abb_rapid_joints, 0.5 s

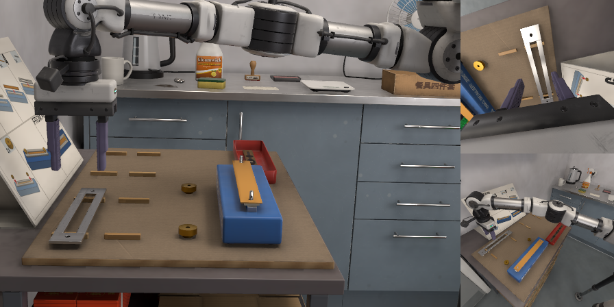R joints -25 96 -92 32 -84 95 -50, 766 469 112, -1 -1 -100, 95 31 -1, 56. Torso joints 649. Base. Camera 316 1295 349, 25 -94 -23, -96 -26 4
MoveAbsJ [-25.4,96.2,-92.3,32.3,-84.3,94.7,-50.0], vmax, fine, tool0;
g_MoveTo 56.0;
Set_torso [649.0];
Set_base [0.0,0.0,0.0];

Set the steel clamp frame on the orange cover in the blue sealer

MoveAbsJ [-26.6,95.6,-92.7,30.1,-84.8,94.1,-51.2], vmax, fine, tool0;
g_MoveTo 57.7;
